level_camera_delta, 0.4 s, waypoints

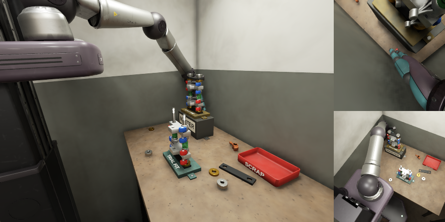R 246 268 923, 79 53 29, -40 82 -40, 30, tips 55 104 75, 26 144 97, 5 154 102, -17 140 103, -39 121 88. Base. Camera 372, -2 30 95, 100 6 0

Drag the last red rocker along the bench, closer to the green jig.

R488498521504483499500i500500500m500500501r499505494l499502497 B500500500
